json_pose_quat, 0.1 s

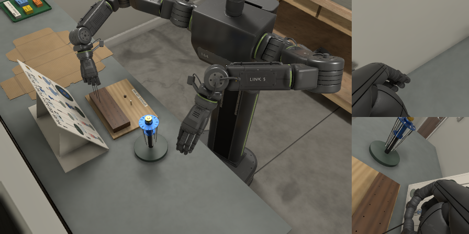R 433 -399 155, 0 0 -100, 55 83 0, 0, tips 14 33 90, 19 42 91, 6 37 56, -8 34 51, -18 33 46. L 546 158 347, 0 0 -100, -100 0 0, 81, tips 13 10 103, 18 -89 104, 3 -90 105, -11 -90 102, -24 -88 86. Base. Camera 1061 493 1155, -52 -39 -76, -60 80 0
{"right": {"position": [0.433, -0.399, 0.155], "rotation": [0.002, -0.289, -0.957, -0.002], "gripper": 0.000, "thumb": [0.014, 0.033, 0.090], "index": [0.019, 0.042, 0.091], "middle": [0.006, 0.037, 0.056], "ring": [-0.008, 0.034, 0.051], "little": [-0.018, 0.033, 0.046]}, "left": {"position": [0.546, 0.158, 0.347], "rotation": [0.000, 0.708, -0.707, -0.001], "gripper": 0.081, "thumb": [0.013, 0.010, 0.103], "index": [0.018, -0.089, 0.104], "middle": [0.003, -0.090, 0.105], "ring": [-0.011, -0.090, 0.102], "little": [-0.024, -0.088, 0.086]}, "base": [0.000, 0.000, 0.000]}

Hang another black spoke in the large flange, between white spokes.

{"right": {"position": [0.434, -0.399, 0.155], "thumb": [0.015, 0.037, 0.088], "index": [0.016, 0.040, 0.089], "middle": [0.006, 0.037, 0.054], "ring": [-0.008, 0.035, 0.049], "little": [-0.018, 0.033, 0.044]}, "left": {"rotation": [0.001, 0.708, -0.707, -0.001]}}
